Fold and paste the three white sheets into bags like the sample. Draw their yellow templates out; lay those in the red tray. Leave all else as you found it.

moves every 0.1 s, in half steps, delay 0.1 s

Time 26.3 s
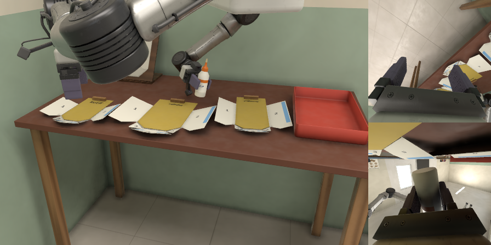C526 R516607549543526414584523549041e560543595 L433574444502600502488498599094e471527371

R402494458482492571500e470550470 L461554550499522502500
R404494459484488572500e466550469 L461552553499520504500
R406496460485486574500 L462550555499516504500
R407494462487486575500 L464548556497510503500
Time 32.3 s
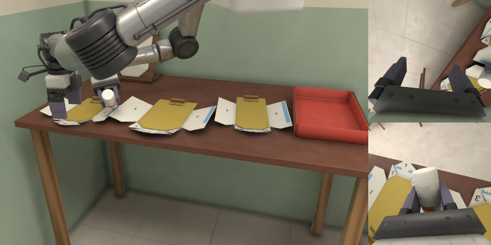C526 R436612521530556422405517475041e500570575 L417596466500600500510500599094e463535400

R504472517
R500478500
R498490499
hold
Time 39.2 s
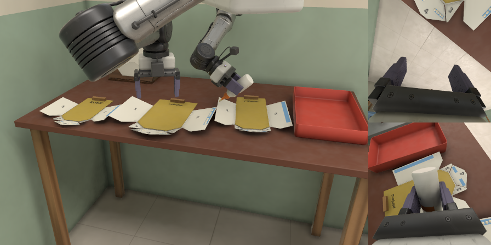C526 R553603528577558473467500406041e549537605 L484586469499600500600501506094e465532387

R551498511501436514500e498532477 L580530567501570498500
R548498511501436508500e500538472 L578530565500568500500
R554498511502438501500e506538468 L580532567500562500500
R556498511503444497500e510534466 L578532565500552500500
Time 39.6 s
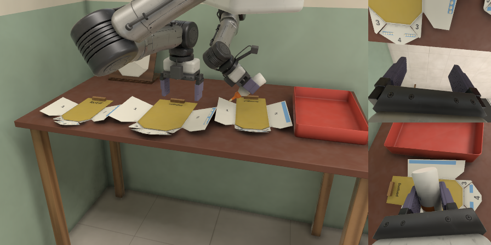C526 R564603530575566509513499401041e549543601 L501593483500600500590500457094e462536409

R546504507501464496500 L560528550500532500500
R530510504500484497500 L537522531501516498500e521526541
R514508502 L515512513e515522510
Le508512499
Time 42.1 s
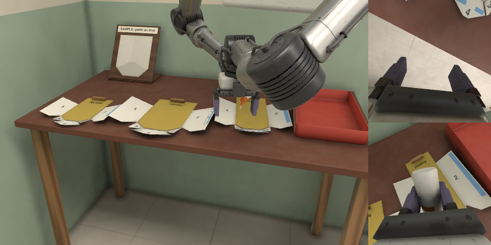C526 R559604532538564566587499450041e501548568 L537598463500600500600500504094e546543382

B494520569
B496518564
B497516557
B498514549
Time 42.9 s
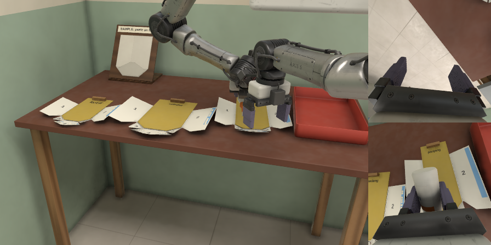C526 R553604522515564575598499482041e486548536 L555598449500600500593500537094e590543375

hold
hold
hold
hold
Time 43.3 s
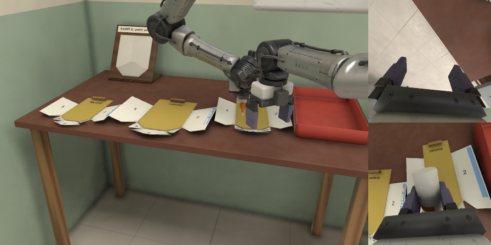C526 R552604521513564576599499484041e485548534 L556598448500600500592500539094e592543375

hold
R499520502
R497542503
R497552500
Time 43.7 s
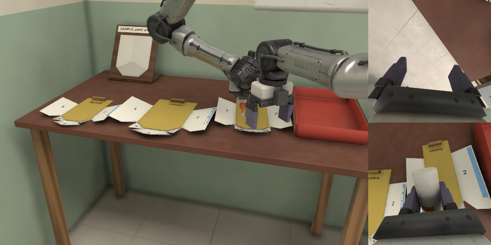C526 R552605521513564576599499484041e485548534 L556598448500600501592500539094e592543375

R497550500499500502500
R497540500
R500528500
R511514496
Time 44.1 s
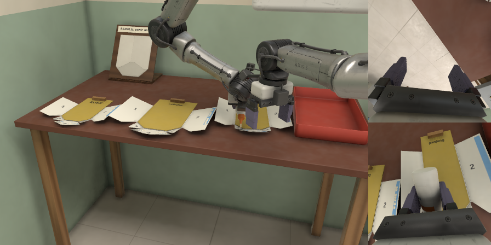C526 R551616522512564576599500484041e486551531 L556598448500600501592500539094e592543375

R521504497e523510504
R527498496e527510505
R529496496
R539488494
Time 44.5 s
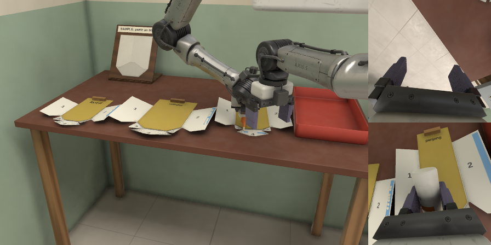C526 R555618521512564575599500484041e490553531 L556598448500600501592500539094e592543375

R552482491
R548494493
R535512495
R525516495
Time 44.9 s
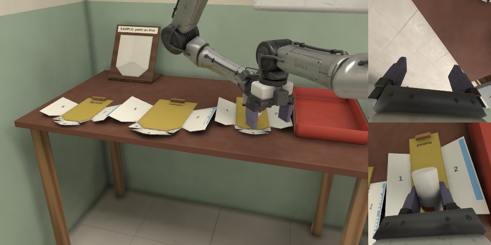C526 R564615519512564575599500484041e498557531 L556598448500600501592500539094e592543375

R524506494
R527500496
R528494497e527504502
R533474507e528496513
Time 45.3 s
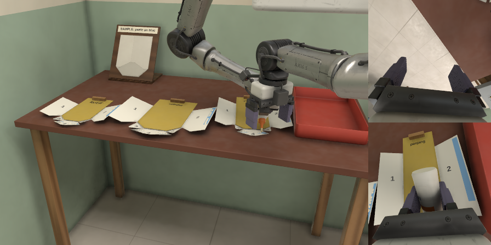C526 R569617518512564575599500484041e502560530 L556598448500600501592500539094e592543375

R543454520e530490520
R570460538e548492524
R591478550e567494519
R589498546e565498513
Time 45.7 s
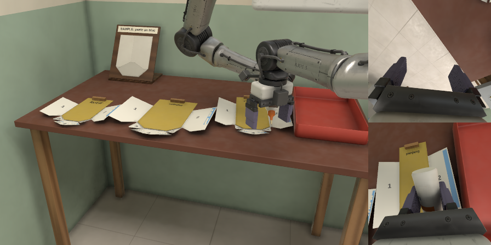C526 R579611522512565575599500484041e510558533 L556598448500600501592500539094e592543375

R567510535e550500505
R534518518e528504497
R511520512e510502498
R505514535e498490509
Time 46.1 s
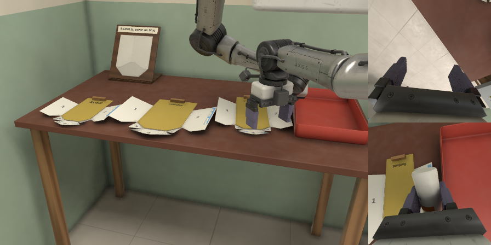C526 R593612530512564576599500484041e521558535 L556598448500600501592500539094e592543375

R510506569e496478523
R514500590e497472529
R514498590e498472527
R514498587e501472527
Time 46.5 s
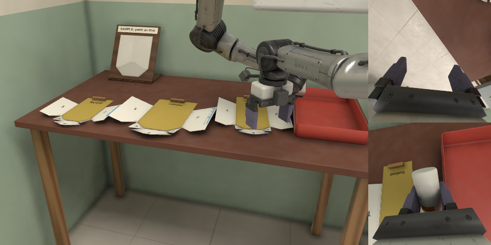C526 R596614542512564576599500484041e520555538 L556598448500600501592500539094e592543375

R515498588e505474525
R515498588e508476522
R515498588e509476520
R515500585e512478517
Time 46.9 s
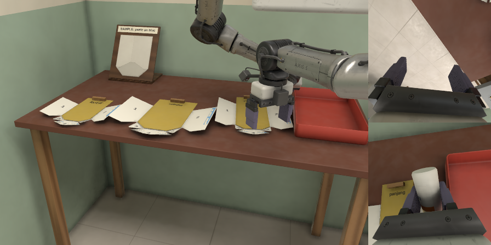C526 R599614561512564576599500484041e521549543 L556598448500600501592500539094e592543375

R513496581e513480516
R509482552
R503470518e492492506
R498476499
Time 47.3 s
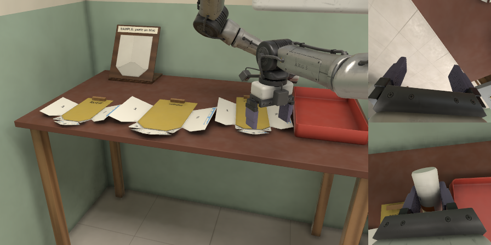C526 R601613576512564576599500484041e523545547 L556598448500600501592500539094e592543375

hold
hold
hold
R479496501504506501500e468506494 L504498485500494500500
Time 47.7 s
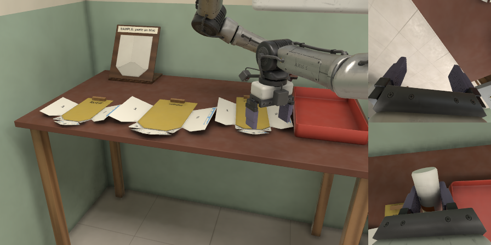C526 R601610577512564575599500484041e522545547 L556598448500600501592500539094e592543375

R452490502509516502500e434504492 L513494469500486500500
R421486504516530506500e399488496 L519490449500476500500
R406478507522540511500e377478491 L523488438500468500500
R398478504528546516500e372468487 L525488435500460500500
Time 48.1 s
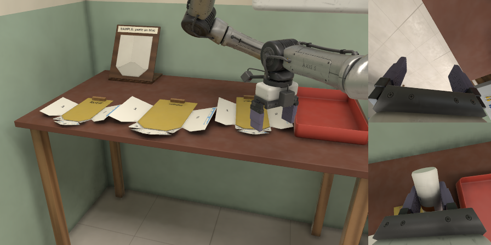C526 R595608577518561577597502476041e510544546 L558598444500600501589500545094e598542371

R400478495530548520500e381460484 L525488435500456500500
R407482477530550523500e388468469 L524490437500454500500
R417484459532548527500e399472462 L524490440498454499500
R429490438533546530500 L523490441498454499500
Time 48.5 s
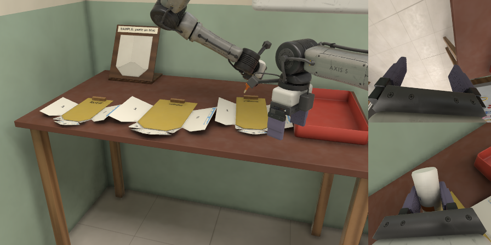C526 R571603576540548578579525444041e484537542 L564595429499600501569500572094e613541364

R442492426536546532500 L523490441500454500500
R457496414535544537500 L525490442500454500500
R467500405532540540500 L524490440500454500500
R474502400531536541500 L524488437500456500500
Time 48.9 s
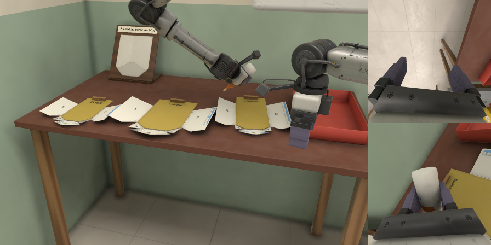C526 R559601563554541574553552433041e470532536 L568593418500600500545500589094e628539360

R477504400529536543500 L525488435500460500500
R475504399528534544500e491500492 L527490434500464500500
R475504396525532545500 L526492438500470500500
R473504394521530544500 L520496454498482499500
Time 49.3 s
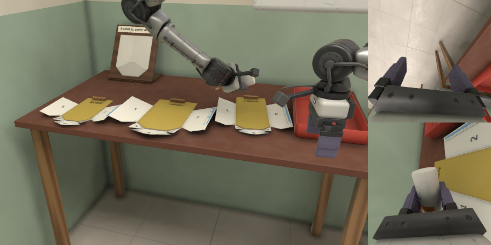C526 R553602539560544567509579440041e466531532 L574590403499600500512500599094e642536358

R473506392518526541500 L512502471
R470508392513522537500 L503504487500498500500
R474510400510520532500
R481514427506512521500
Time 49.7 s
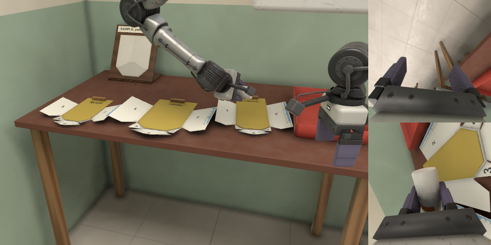C526 R547603516558553562474584452041e465535529 L577590396500600500504500600094e648533357

R489516457502506510500
R496512483
hold
R500500500 L500500500
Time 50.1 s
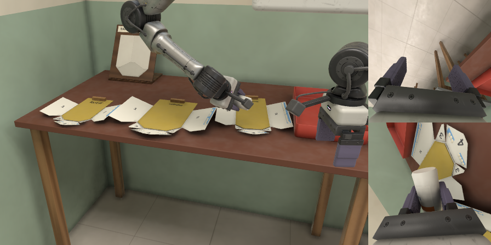C526 R545606505556557560463582456041e465540526 L577590396500600500504500600094e648534357

hold
hold
B500499496
B500498489
B500496480
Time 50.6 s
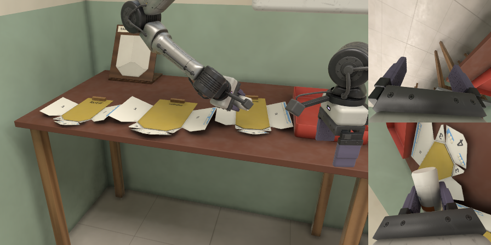C526 R545606505556557559463582456041e466540526 L577590396500600500504500600094e648533357

B500494472
B500492464
B501490457
B501489450
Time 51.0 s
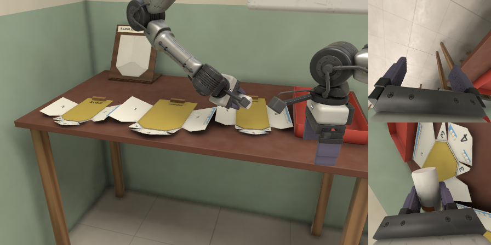C526 R546606510562557554459582460041e468540535 L568590397500600500513500599094e637533353

B501487444
B502486437
B503484432
B504483427
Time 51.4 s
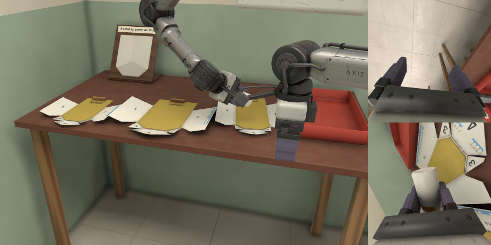C526 R548606516570557543453582468041e476540554 L551590402500600500530500595094e613533346

B506482423
B507481420
B508481418
B510481415
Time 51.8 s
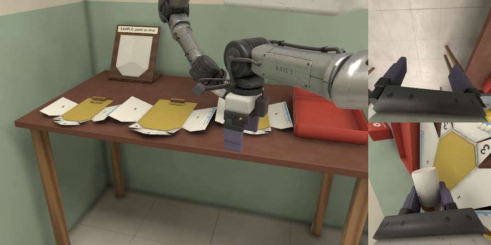C526 R552606522577557528447582478041e490540576 L532590410500600500548500588094e578533343

B511481414
B512481414
B513482415
B514484416
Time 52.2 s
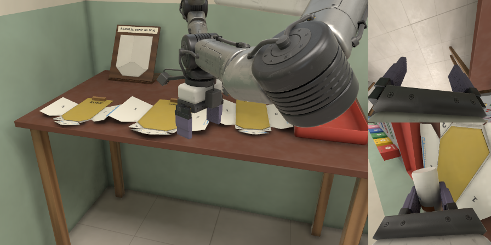C526 R557606528582557505443582493041e510540594 L506590425500600500571500571094e537533347

B515486418
B515487421
B514488425
B514490429
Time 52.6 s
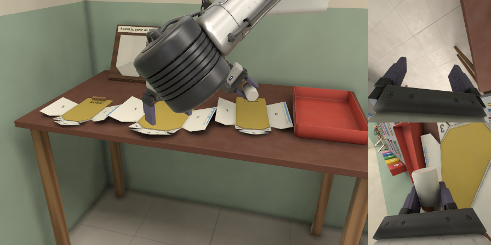C526 R562606528581557486443582507041e533540605 L488590441500600500585500552094e500533358

B513492434
B512494440
B511495447
B509496453
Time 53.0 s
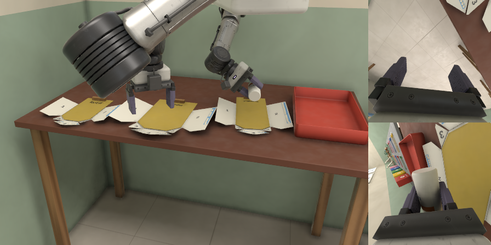C526 R566606527577557471445582518041e552540608 L477590455500600500594500535094e472533372

B508497460
B507498468
B505498476
B503498484
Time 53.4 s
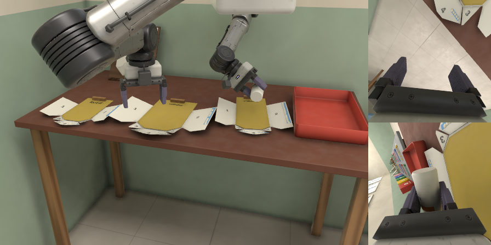C526 R568606525573557463447582523041e564540607 L472590463500600500597500524094e456533383

B501499492
hold
hold
hold
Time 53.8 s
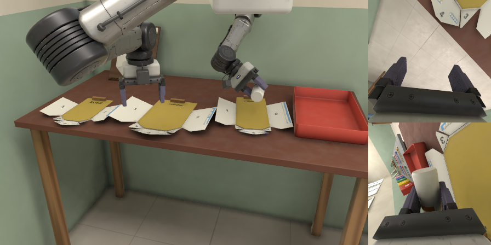C526 R569606525572557461448582525041e568540606 L471590465500600500597500522094e452533386

hold
R485498506509508492500
R471496510520518483500
R456492515532530472500
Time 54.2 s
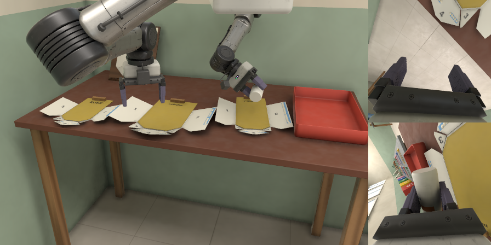C526 R567606525573557461452582530041e567540606 L471590465500600500597500522094e452533386

R451492519539540462500
R452492520543544458500
R455494523541546456500
R457494524540546455500
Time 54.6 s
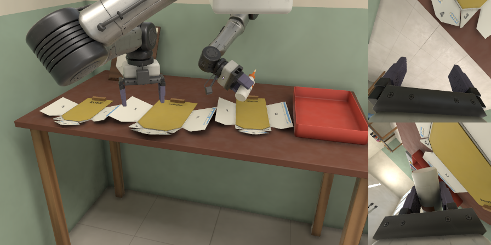C526 R557604529575548455488577562041e565541607 L471590465500600500597500522094e452533386

R458494525538548454500
R459496528536548454500
R459496531534548453500e501488508
R455496535530548452500
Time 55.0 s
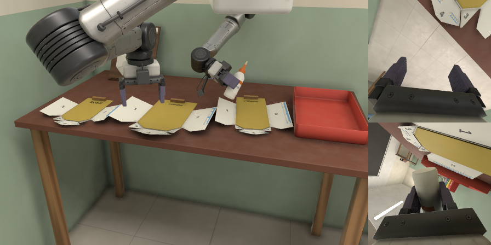C526 R548603535571538441535554577041e563539609 L471590465500600500597500522094e452533386

R454498540525550451500
R448500550523550451500
R444500560518546453500
R438506568513540459500
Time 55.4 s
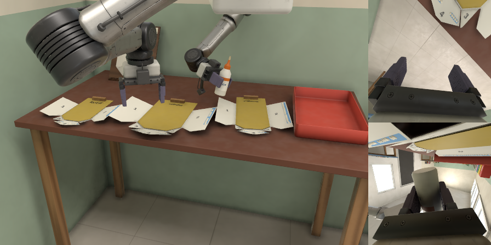C526 R539603542560528425571524566041e562536611 L471590465500600500597500522094e452534386

R441514568508532468500
R457522548504520483500
R480526525501508493500
R495520506
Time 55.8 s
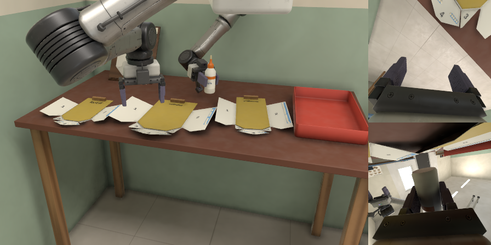C526 R527605556547521414588501548041e559536613 L471590465500600500597500522094e452534386

hold
hold
hold
Re513508490
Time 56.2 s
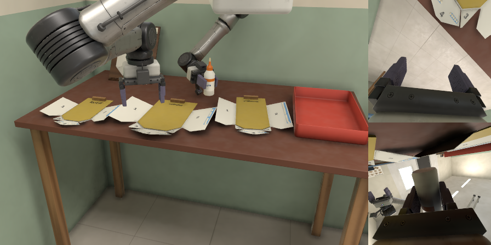C526 R526608557546521414588500547041e558538611 L471590465500600500597500522094e452533386

Re530522473
Re542530459
Re541536451
Re538538448
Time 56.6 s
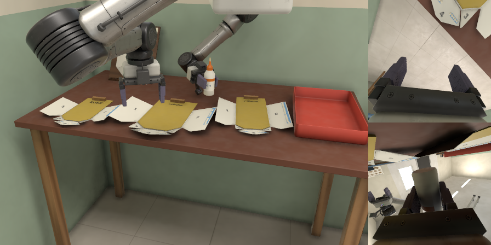C526 R526608557546521414588501548041e563542607 L471590465500600500597500522094e452534386

Re535538446
Re530538445
Re519526459
hold
